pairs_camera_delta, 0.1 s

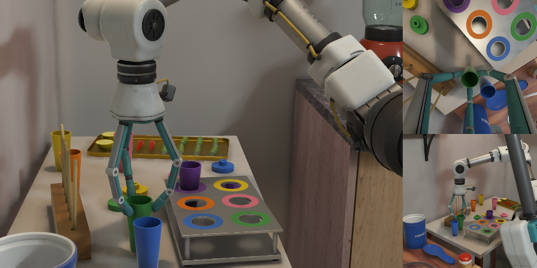R -101 113 1075, -1 96 27, 45 25 -86, 36, tips 0 -25 198, 22 12 199, -21 12 199. Camera 1301, 1 -96 -28

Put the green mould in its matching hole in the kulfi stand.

position x=+21 y=-38 z=-7 rotation rx=+0.0 ry=+0.1 rz=+0.0 grip=-15 thumb thumb_x=+0 thumb_y=+15 thumb_z=-5 index index_x=-21 index_y=-11 index_z=-8 middle middle_x=+21 middle_y=-12 middle_z=-7
